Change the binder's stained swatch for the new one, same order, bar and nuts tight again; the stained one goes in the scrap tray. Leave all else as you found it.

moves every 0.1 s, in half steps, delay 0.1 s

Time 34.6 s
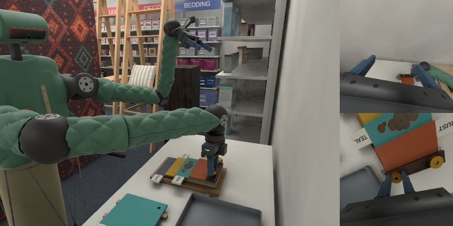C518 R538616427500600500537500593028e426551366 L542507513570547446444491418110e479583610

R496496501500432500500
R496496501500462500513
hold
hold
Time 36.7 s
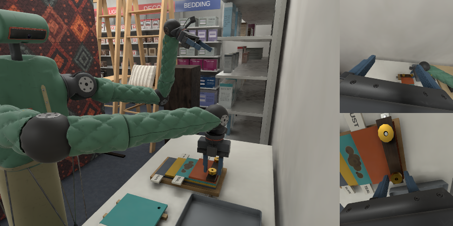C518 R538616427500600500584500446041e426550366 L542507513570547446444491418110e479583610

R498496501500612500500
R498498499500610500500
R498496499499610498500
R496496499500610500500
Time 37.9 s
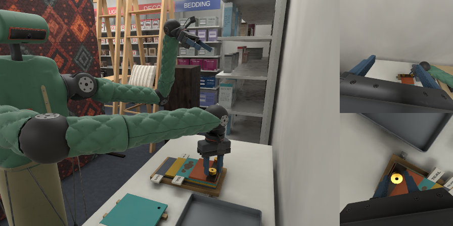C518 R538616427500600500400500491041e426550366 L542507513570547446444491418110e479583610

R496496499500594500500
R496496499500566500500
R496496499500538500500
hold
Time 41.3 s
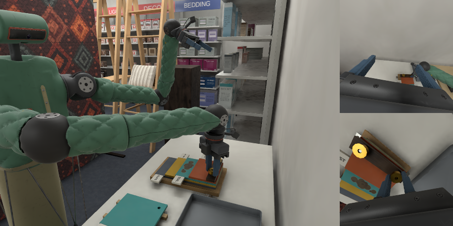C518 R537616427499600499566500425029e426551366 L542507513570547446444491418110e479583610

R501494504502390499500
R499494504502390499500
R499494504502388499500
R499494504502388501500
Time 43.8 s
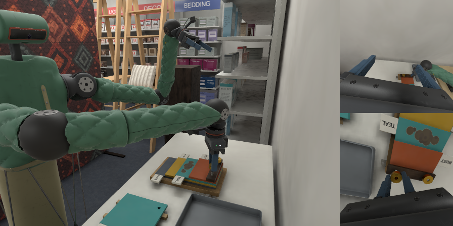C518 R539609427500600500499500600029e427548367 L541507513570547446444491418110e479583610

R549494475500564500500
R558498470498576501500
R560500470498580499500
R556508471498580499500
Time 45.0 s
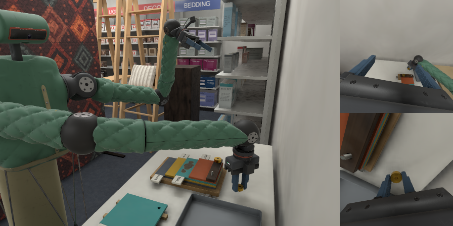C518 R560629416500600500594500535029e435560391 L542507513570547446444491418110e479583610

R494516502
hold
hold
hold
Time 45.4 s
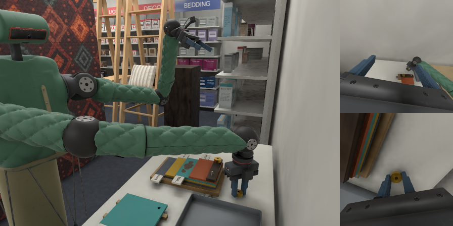C518 R560632417500600500595500532029e436561392 L542507514570547446444491418110e479583610

hold
R494496500500500500517
hold
hold
hold
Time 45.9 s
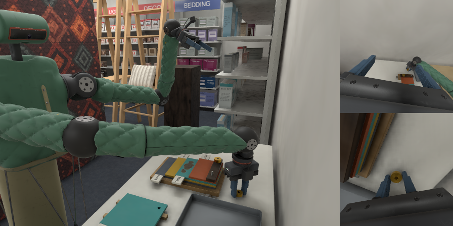C518 R560632417499600500595501532046e436561392 L542507513570547446444491418110e479583610

L496498499
R496486499 L496504495506504498500
R496472499499500498504 L497512489515508495495
R494450500 L500526479529516491500
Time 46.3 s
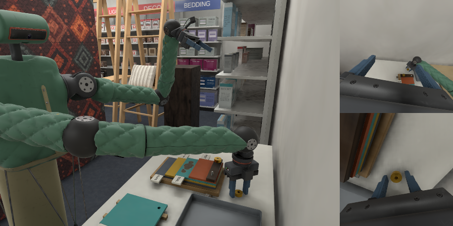C518 R560631417499600500595500532050e436560391 L542508513570548447442494419110e479582610

R494430500500500500504 L499540469540524488490
R490412501504502499500 L500556458552534484500
R482408503508508498500 L503566453562540484495
R461420503517516495500 L505574446566548484500
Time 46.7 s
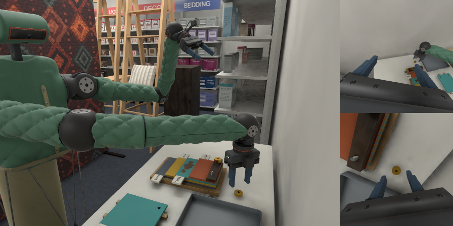C518 R559616417501600502595499531054e434551384 L542519505565558450428525435095e478575614

R440444510529524491503 L502574445564552485494
R429468507534530490500 L500574446562556485500
R428484509538530493500 L501572448559558487495
R430492511536528495500 L503570453553556490500
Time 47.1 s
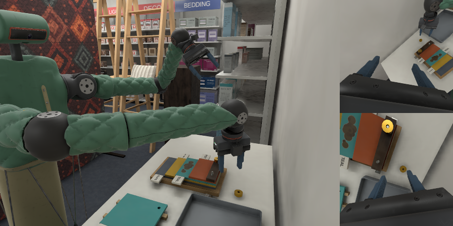C518 R548606419509598520599488512057e422553358 L544535494555573458417554487084e477556619

R435496513534526496500 L502566458550554491495
R435496513535524498500 L502564458546556493500e493328490
R432494510539524499500e444576439 L501566456546562494500e502330466
R429494509540526501500 L500568452547566496494e518344440
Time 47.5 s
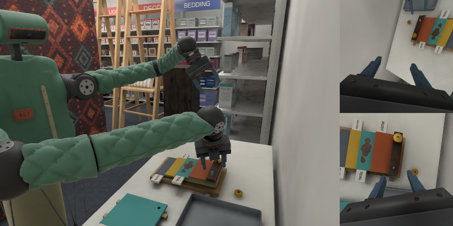C518 R534605422518589541598485490057e408564340 L545551484544583466427555541079e475523617

R426496510543526504500 L501570448546570499500e530364420
R424498510543524504503 L500572446544574499495e541390406
R419506510541522504500 L503572449540574503500e549416400
R422514511535516504500 L503572449537576504494
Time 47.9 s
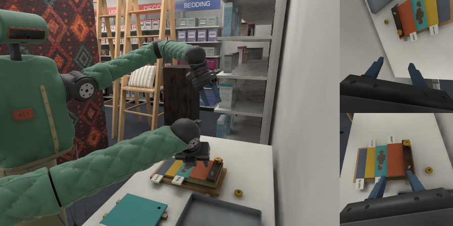C518 R519605424527574561594492468060e391580328 L545567473531592477463534586068e482500600

R430524509525510505500 L502572449535578506500
R445528506516506504500 L500572450532580509495
R463522503 L502572449528580510500
R480514502 L502572449524580512495
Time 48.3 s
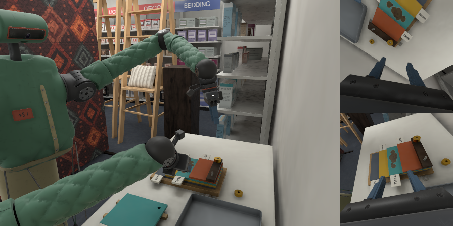C518 R506610425530564570592500460060e380590323 L546583462515598488517509598057e492492578

L502570449523580514500e560518388
L502568458517568514500
L500566471510550512500
L497554484506528507500
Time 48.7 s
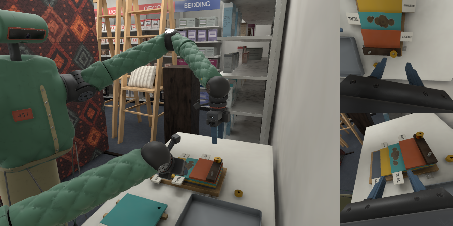C518 R505612425530564570592500460060e380590322 L548599452502600499564500577052e501496560

L496538493502512501500
L498518499499502498497
L496504501
hold
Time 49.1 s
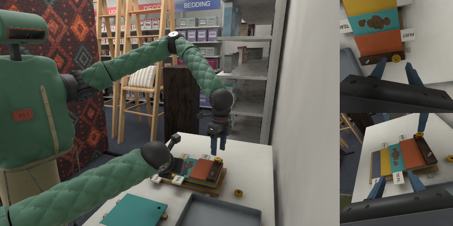C518 R505611425530564570592500461060e380590322 L547607450500600500571500571052e503498557

L498496499500500500500
hold
hold
hold
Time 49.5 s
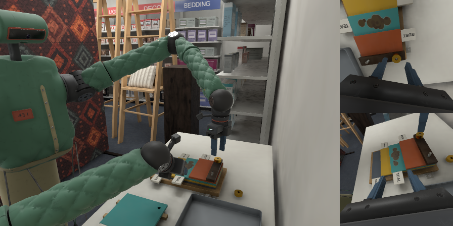C518 R505611425530564570592500461060e380590322 L547607450500600500571500571049e503498557

hold
hold
L496494501
L494492502
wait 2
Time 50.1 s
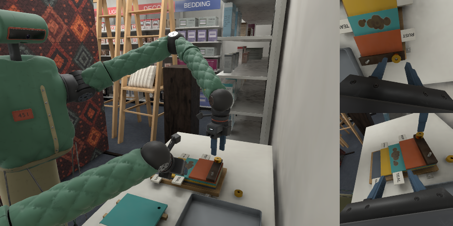C518 R505611425530564570592500461060e380590322 L547607450500600500571500571049e503497558

L498498501
L498508501
L498520499
L499530498
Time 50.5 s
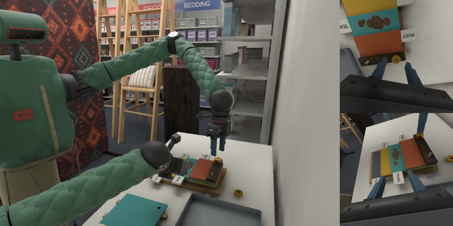C518 R505611425530564570592500461060e380590322 L547609450500600500571500571049e504498557

L500536500
L498532501
L496522501
L496508501
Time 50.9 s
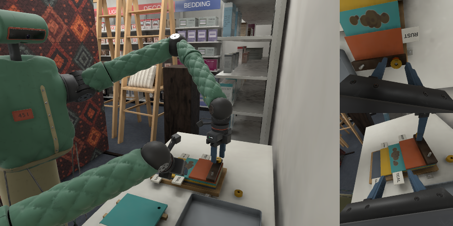C518 R505611425530564570592500461060e380590322 L548617450500600500571500571049e505500555

hold
hold
L496496501500500500460
L498496501500500500460
L498496499500500500460
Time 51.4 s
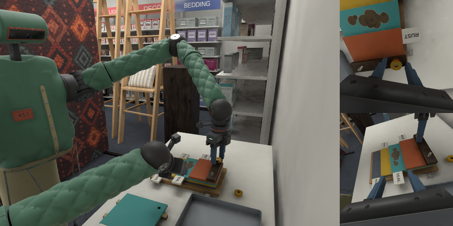C518 R505611425530564570592500461060e380590322 L547617450500600500571500571048e505501555

L498496499500500500461
hold
hold
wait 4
L498496501500472500500
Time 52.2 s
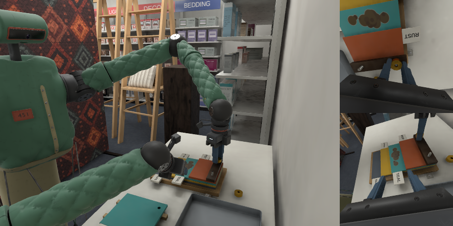C518 R505611425530564570592500461060e380590322 L547617450500600500571500571027e505501554

L498496501500442500500
L498496501500416500500e505492474
L498496501500398500500
L498496501500390500500
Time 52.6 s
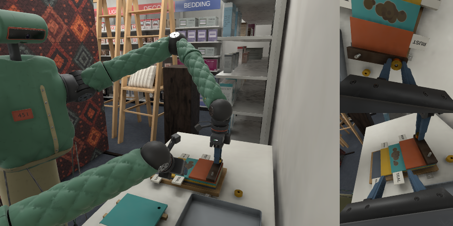C518 R505611425530564570592500461060e380590322 L547617450500600500522500597027e505497552

L498496501500386500500
L498496501500390500500
L498496501500388500500
L499496502502386499500
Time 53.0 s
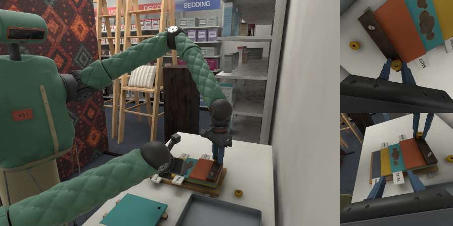C518 R505611425530564570592500461060e380590322 L547617450500600499443500582027e502489546

L499496502502390499500
L499496502502390499500
L499496502502388499500
L497496503502388499500
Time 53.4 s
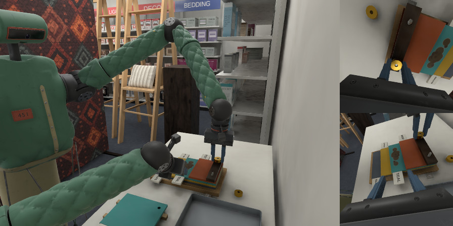C518 R505611425530564570592500461060e380590323 L547617450500600499401500514027e499480536

L497496503501388502500
L497496503501386502500
L497496503502390501500e494484437
L497496503502390501500e503500461
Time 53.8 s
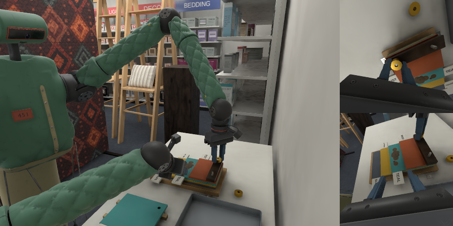C518 R505611425530564571592500461060e380590323 L548617450500600499422500437027e494471525

L497496503502390501500e511512480
R496496501 L497496503502390501500e512516486
L497496503501388502500e513518488
L495496504501388502500e514520490
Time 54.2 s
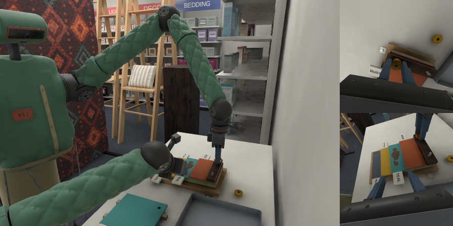C518 R505611425530564570592500461060e380590322 L548617450500600499493499400027e494470524

L496496501501388502500e514520492
L496496501501390502500e514520492
L496496501500388500500e514520492
L496496501501388502500e515522493
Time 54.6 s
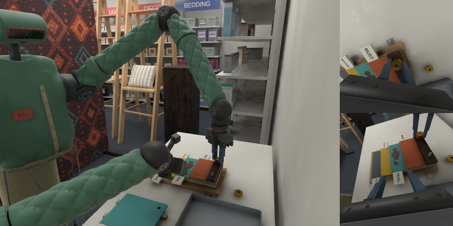C518 R505611425530564570592500461060e380590322 L548617450501600500568499426027e494470524

L496496501501392502500e515522493
L496496501500418500500e520528504
L496496501500450500514e524536518
L496496501501474502500
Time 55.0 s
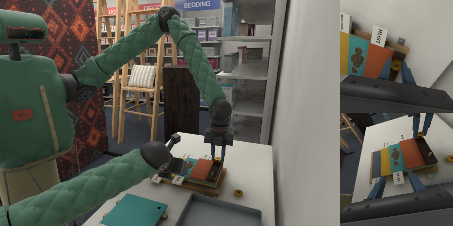C518 R505611425530564570592500461060e380590322 L548617450500600500598500479031e495472527

hold
hold
L496496499500504500500e516526499
L496498499500528500500e530554539
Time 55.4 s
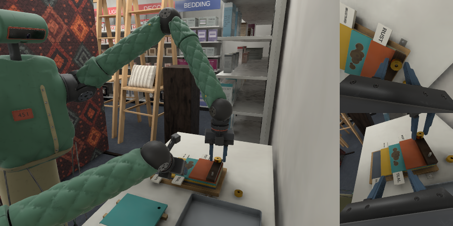C518 R504611425530564570592500461060e380590322 L547616450500600500598500482041e496473528

L496498501500556500500e543584573
L499498504499582498500e539584568
L501496502499600498500
L497496497500610500500
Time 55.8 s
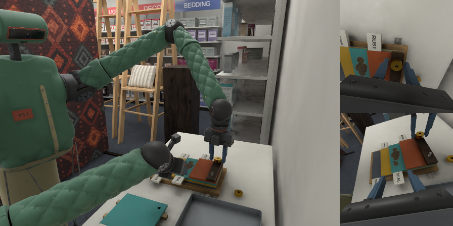C518 R505611426530565570592500461060e380590322 L548617451500600500573500432041e501486543

L494494495500608500500e521554523
L496496499500606500500
L499496502500602500500e514534506
L498496501498606501500
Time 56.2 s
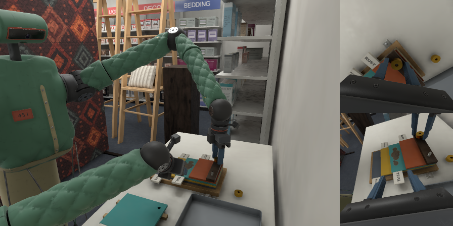C518 R504611425530564570592500461060e380590322 L548617450500600500503500400041e504493549

L498496499498608501500
L496498499499612498500
L498496501499610498500
L496496499500610500500e514540506
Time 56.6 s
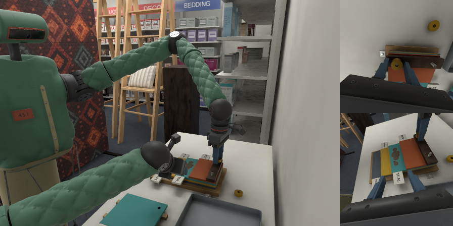C518 R505611425530564570592500461060e380590322 L548617450500600500430500429041e505499554

L498496501500612500500
L498496501500610500500
L498496499500610500500e512532498
L496496499500610500500
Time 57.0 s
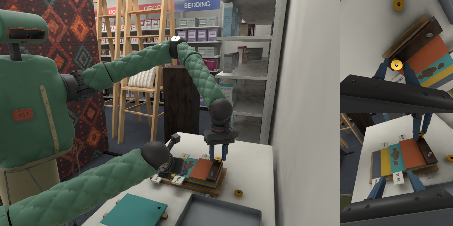C518 R505611425530564570592500461060e380590322 L548617450500600500400500503041e506505557

L496496501500610500500
L496496499500610500500e511528495
L496498499500610500500
L498496501500612500500
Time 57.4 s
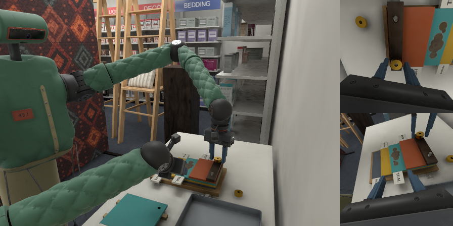C518 R505611425530564570592500461060e380590322 L547617450500600500434500575041e507509560

L498496501500612500500e510526493
L498496499500612500500
L496498501500608500500
L496496501500612500500e510522491
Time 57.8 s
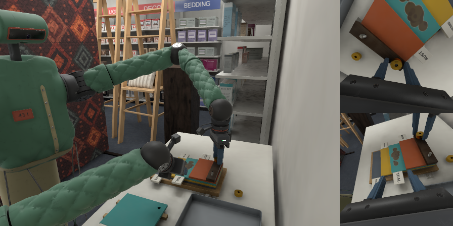C518 R505611425530564570592500461060e380590322 L548617450500600500511500599041e507512561

L496496501500608500500
L498496499500588500500e507500481
L498496499500556500500e504474465
L498496499500530500500e502470466
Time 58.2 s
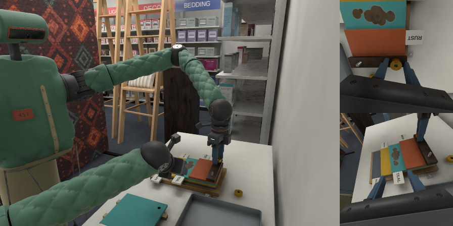C518 R505611425530564570592500461060e380590322 L548617450500600500567500574041e507511561

hold
hold
hold
L496496501500500500460
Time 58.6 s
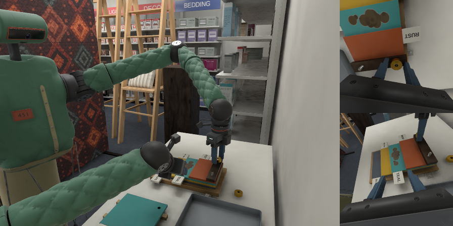C518 R505611425530564570592500461060e380590322 L548617450500600500571500571041e507509560

hold
hold
hold
L498496501500498500500
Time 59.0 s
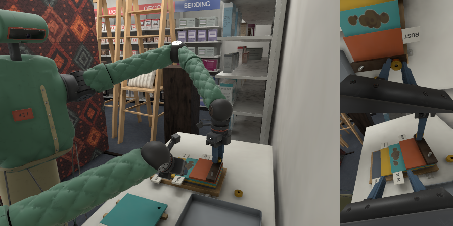C518 R505611425530564570592500461060e380590322 L547617450499600500571500571029e507509560

L498496501500478500500e503478468
L498496501502450499500
L498496501502422499500
L498496501502400499500
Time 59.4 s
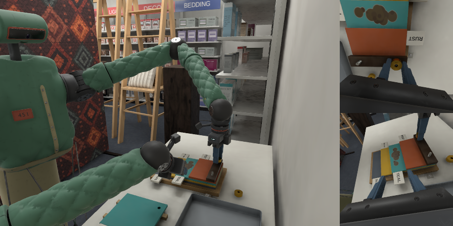C518 R504611425530564570592500461060e380590322 L547617450499600500544500590029e506504556

L498496501502392499500
L498496501502390499500
L499496502502390499500
L499496502502388499500
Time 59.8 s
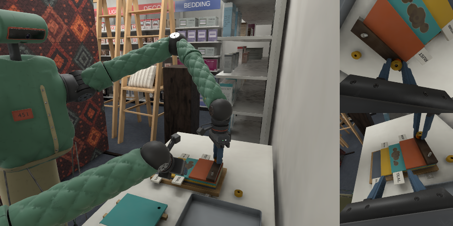C518 R505611425530564570592500461060e380590322 L547617450499600499465500594029e504497552

L499496502502390499500e502486466
L499496502502396499500e505496474
L499496502502394499500
L499496502502392501500
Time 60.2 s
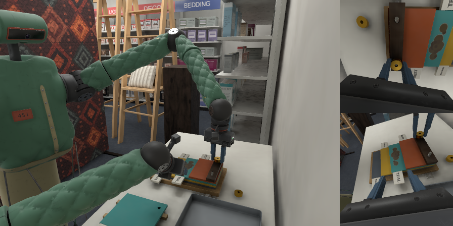C518 R505611425530564570592500461060e380590322 L547617450500600499409500542029e503492549

L499496502502390501500
L499496502502390499500
L497496505502390499500
L497496505502388499500
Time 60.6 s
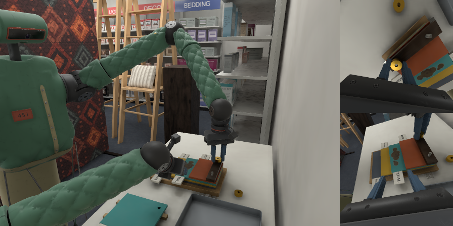C518 R505611425530564570592500461060e380590322 L548617450500600499407500462029e500483541

L497496505502388501500
L497496503501388502500e494474437
L495496504502390499500
L495496504502390499500e491476428
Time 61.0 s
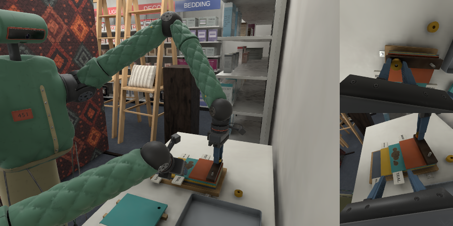C518 R505611425530564570592500461060e380590322 L548617450500600499465499406029e496474529

L495496504502390499500e497492449
L495496504502390501500e506506471
L495496504502388501500e511514482
L495496504502388501500e512516486
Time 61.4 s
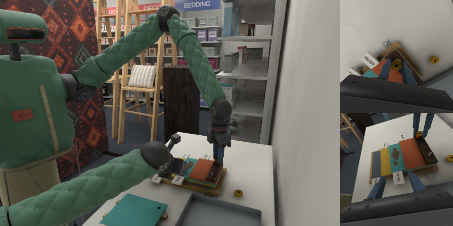C518 R505611425530564570592500461060e380590322 L548616450500600499545499411029e494470524

L494496502502388501500e513518488
L494496502501390502500e513518488
L494496502501408502500e516524497
L496496501502436501512e523534514
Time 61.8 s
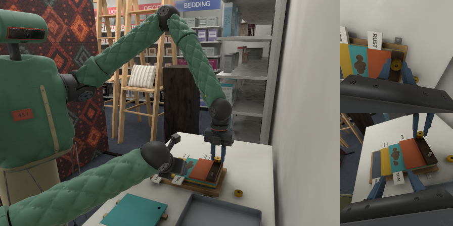C518 R505611425530564570592500461060e380590322 L548616450501600499594499467029e494470524

L496496501502464501500e524536516
hold
hold
hold
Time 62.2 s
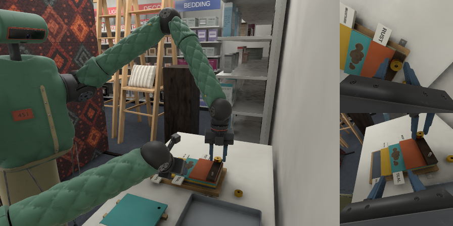C518 R505611426530564570592500461060e380590322 L548616451500600500599500483041e495473528

L495496497500518500500e525540520
L496498499500544500500e538572564
L499498502498572501500e541586573
L499498504500594500500e533574553
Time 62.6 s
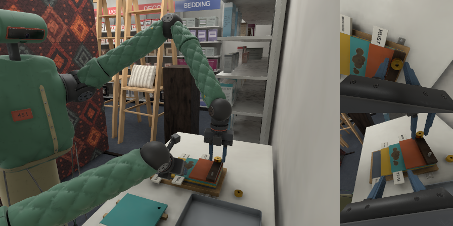C518 R505611425530564570592500461060e380590322 L547617450500600500589500454041e500482540

L498494501500606500500
L495496497500610500500
L495496497499608498500
L496498499500604500500
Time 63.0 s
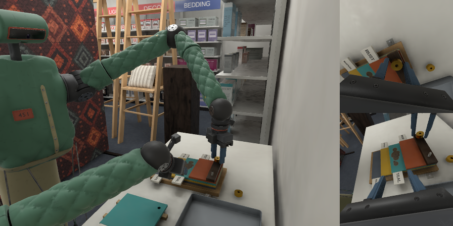C518 R504611425530564570592500461060e380590322 L547616451500600500529500404041e503491548

L498496501500602500500
L499496502500606500500
L498498501498608501500
L498496499500610500500
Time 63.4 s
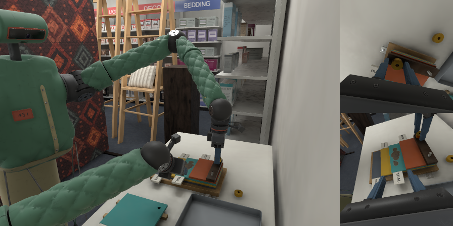C518 R505611425530564570592500461060e380590322 L548617451500600500452500412041e504497553

L498496499500610500500
L496496499500608500500e514538504
L498496501498610501500
L498496501500610500500
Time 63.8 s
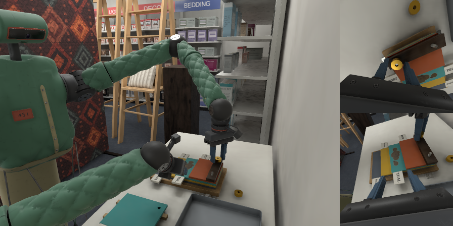C518 R504611425530564570592500461060e380590322 L548616451500600500403500475041e506503557

L498498501499610498500e511530497
L496496499500610500500
L496498501500612500500
L497496497500612500500e511530497
